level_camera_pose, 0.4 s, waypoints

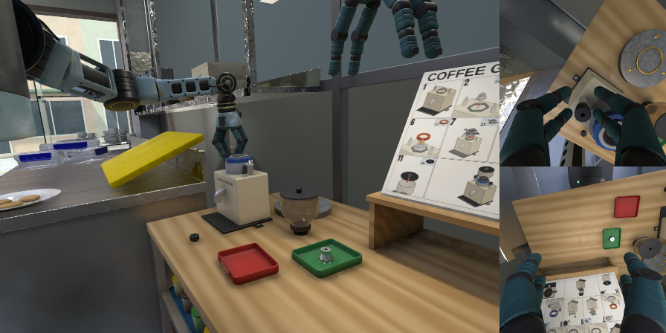R 175 -65 400, 0 100 0, -36 0 93, 112, tips 19 -66 131, 19 66 131, -19 66 131, -19 -66 131. L -68 120 937, 3 100 7, 91 0 -42, 30, tips 19 23 131, 19 -23 131, -19 -23 131, -19 24 131. Base. Camera 324, -1 18 98, 100 6 0
R544484350500600500464500593112t500500500i500500500m500500500r500500500 L483530484503600507591500458030t500500500i500500500m500500500r500500500 B500500500

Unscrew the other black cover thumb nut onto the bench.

L485530481508600502526500404030r500499499
